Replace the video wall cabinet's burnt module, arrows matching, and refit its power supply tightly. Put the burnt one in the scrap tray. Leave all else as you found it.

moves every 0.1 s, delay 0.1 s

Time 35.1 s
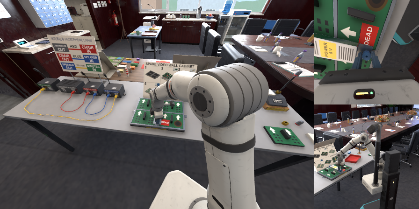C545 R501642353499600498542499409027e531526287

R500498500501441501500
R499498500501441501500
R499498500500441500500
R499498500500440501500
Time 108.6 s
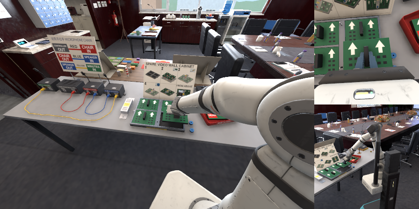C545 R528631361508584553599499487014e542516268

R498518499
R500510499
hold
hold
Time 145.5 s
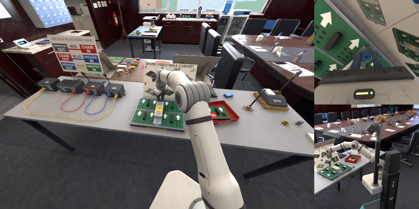C545 R507642403499600499557501582032e530555319

R500499500500441500500
R500500500500441500500
R500500500501441500500
R500500500501440500500
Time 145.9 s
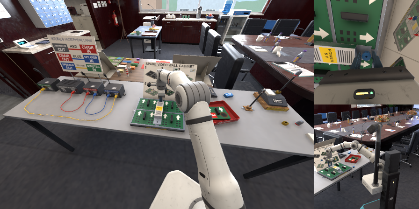C545 R507642404498600499472500596032e530555319

R500500500500440500500
R500500500500441500500
R500500500500441500500
R500499499501445500468
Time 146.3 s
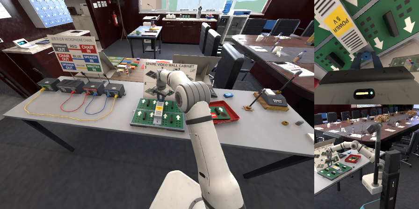C545 R507642403498600499408499538032e531555319

R500500500501465500500
hold
hold
hold
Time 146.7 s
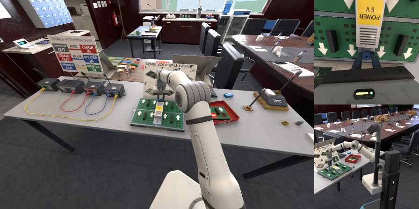C545 R507642403498600499400498497026e531555319

R500499500500500500500
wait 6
R500499500500525500500
R500499500500550500500
R500499500500559500500
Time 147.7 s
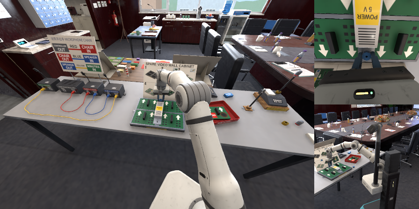C545 R508642403498600499403498522026e531555318

R500499500500559500500
R499499500499559500500
R499498500499559500500
R499498500500559500500
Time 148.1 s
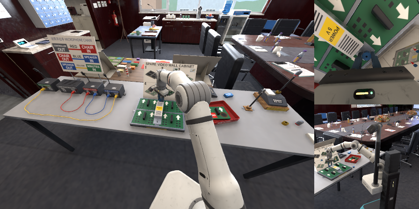C545 R507642403499600499456500590026e530555319

R499499501500560500500
R499499501500560500500
R499499501500559500500
R499499501500559501500
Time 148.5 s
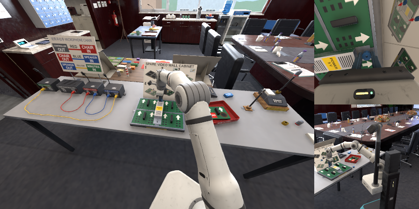C545 R508642403499600499542501591026e530555319

R499498501500559501500
R499498501500560500500
R500499501500560500500
R500499501500559501500
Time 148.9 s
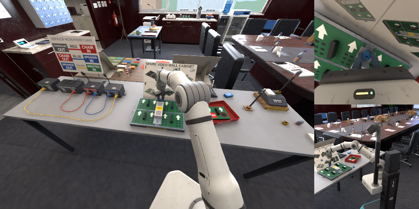C545 R507642403499600499597501524026e530555319

R500499501500559500500
R500499501500560500500
R500499501501560500500
R500499501501559500500
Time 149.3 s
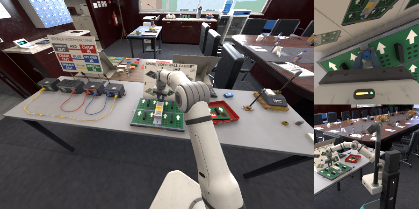C545 R507642403499600498586500448026e530555319

R500499501500559500500
R500499501500559500500
R500499501500559500500
R500499501500560500500
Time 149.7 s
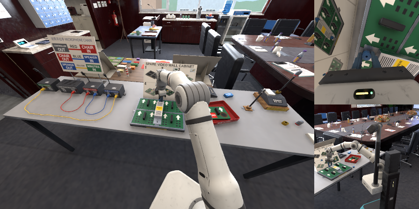C545 R507642403499600499503499400026e530555319

R500499500500560500500
R500499500500559500500
R500499500500555500510
R500498500500535500506
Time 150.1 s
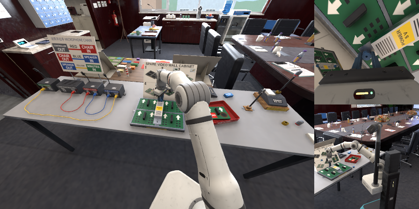C545 R507642403498600499432498427026e530555319

hold
R500500500500502500500
R500501500500496500500
R500500500500475500500
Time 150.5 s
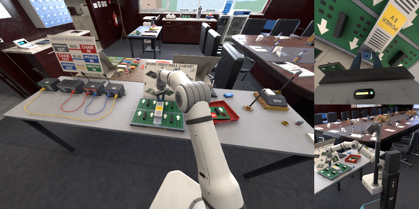C545 R507642404498600499412498452032e530555319

R500500499500453500500
R500500500500443500500
R500500500500441500500
R500500500500440500500
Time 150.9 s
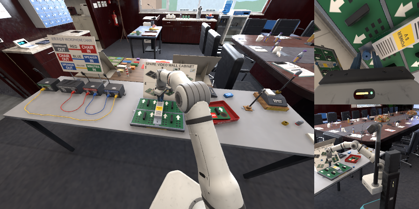C545 R507642404498600499464498407032e530555319

R500499500500440500500
R500499500500441500500
R500500500500441500500
R500500500500441500500
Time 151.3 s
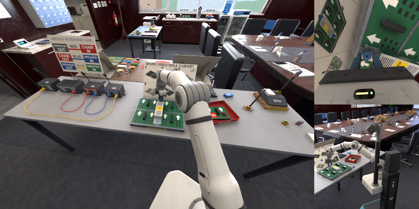C545 R507642404499600499540499408032e530555319

R500500500500441500500
R500500499500441500500
R500500499500440500500
R500499500501440500500
